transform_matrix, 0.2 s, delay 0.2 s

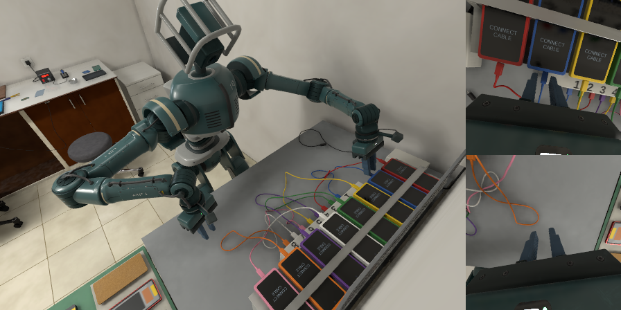R 351 -336 120, 16 3 -99, 15 -99 -1, 23. L 628 198 128, 33 -5 -94, -17 -99 -1, 24. Base. Camera 714 -515 766, -56 50 -66, 73 68 -10
right matrix: 0.976 0.145 0.162 0.351 0.142 -0.989 0.032 -0.336 0.165 -0.008 -0.986 0.120; gripper: 0.023
left matrix: 0.928 -0.165 0.334 0.628 -0.159 -0.986 -0.048 0.198 0.337 -0.009 -0.941 0.128; gripper: 0.024
base: 0.000 0.000 0.000

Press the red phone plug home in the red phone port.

left matrix: 0.927 -0.166 0.336 0.616 -0.155 -0.986 -0.057 0.253 0.341 0.000 -0.940 0.157
